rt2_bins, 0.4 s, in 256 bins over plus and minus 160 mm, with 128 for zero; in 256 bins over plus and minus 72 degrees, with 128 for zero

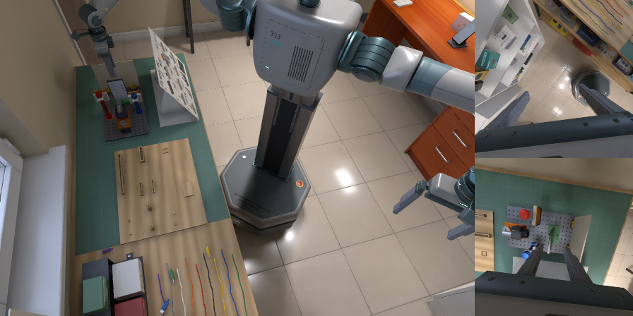R 244 -761 978, -1 1 -100, -71 -70 0, 54. L 434 531 1218, 0 0 -100, 0 -100 0, 128. Base. Camera 930 214 1928, -49 -23 -84, -48 87 5

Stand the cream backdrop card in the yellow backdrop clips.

0 130 128 121 128 128 129 148 128 128 128 128 128 128 0 128 128 128
